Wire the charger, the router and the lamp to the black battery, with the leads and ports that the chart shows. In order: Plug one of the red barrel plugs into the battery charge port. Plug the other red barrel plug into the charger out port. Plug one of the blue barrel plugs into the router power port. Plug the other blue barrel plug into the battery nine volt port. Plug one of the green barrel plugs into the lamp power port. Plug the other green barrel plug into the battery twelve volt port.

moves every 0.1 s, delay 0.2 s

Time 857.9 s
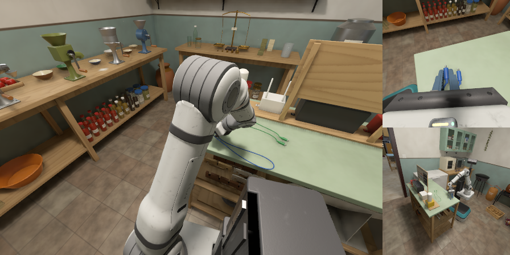C539 R518621397448572547561493579012e501523307 E425540

R503447502499509495500
R502446502500510495500
R502445503501511495500
R503446503501511495500
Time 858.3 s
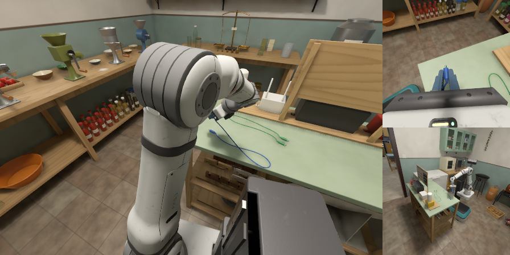C539 R519597397461576552570488571012e491517295 E425540

R503446503502511496500
R502446504503512496500
R502446504504512497500
R503445504504512498500
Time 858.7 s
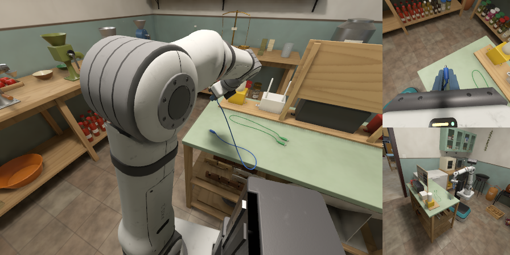C539 R520574399475577559580481558012e484515286 E425540

R503445504505513498500
R503445505506513498500
R503445505507513499500
R503445505508513501500
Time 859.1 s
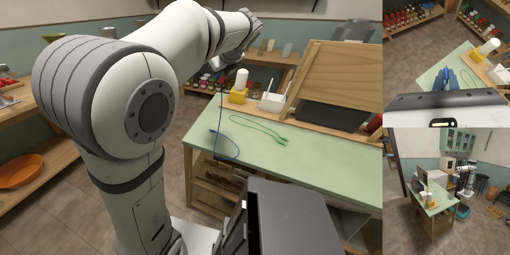C539 R522550401491574567588475540012e480514281 E425540

R502445505509513501500
R503444505509513501500
R503444506510513502500
R503444506511513503500
